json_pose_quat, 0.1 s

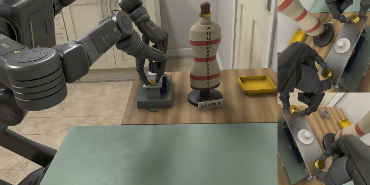R 472 -87 97, 0 0 -100, 81 59 0, 12, tips 16 29 123, 15 66 125, 7 45 63, -10 42 56, -22 42 51. L 473 68 98, -1 1 -100, -82 57 1, 14, tips 15 -26 124, 15 -68 125, 7 -42 72, -10 -39 64, -22 -39 58. Base. Camera 560 -923 518, -14 87 -48, 99 10 -10
{"right": {"position": [0.472, -0.087, 0.097], "rotation": [0.001, -0.455, -0.890, 0.002], "gripper": 0.012, "thumb": [0.016, 0.029, 0.123], "index": [0.015, 0.066, 0.125], "middle": [0.007, 0.045, 0.063], "ring": [-0.010, 0.042, 0.056], "little": [-0.022, 0.042, 0.051]}, "left": {"position": [0.473, 0.068, 0.098], "rotation": [0.000, 0.465, -0.885, -0.006], "gripper": 0.014, "thumb": [0.015, -0.026, 0.124], "index": [0.015, -0.068, 0.125], "middle": [0.007, -0.042, 0.072], "ring": [-0.010, -0.039, 0.064], "little": [-0.022, -0.039, 0.058]}, "base": [0.000, 0.000, 0.000]}

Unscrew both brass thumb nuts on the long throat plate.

{"right": {"position": [0.472, -0.087, 0.098], "rotation": [0.002, -0.603, -0.798, 0.002], "index": [0.015, 0.066, 0.126], "ring": [-0.010, 0.041, 0.056], "little": [-0.021, 0.041, 0.051]}, "left": {"position": [0.474, 0.068, 0.099], "rotation": [-0.001, 0.308, -0.951, -0.002], "index": [0.015, -0.067, 0.125], "middle": [0.006, -0.043, 0.074], "ring": [-0.010, -0.039, 0.065], "little": [-0.021, -0.039, 0.060]}, "base": [0.000, 0.000, -0.001]}
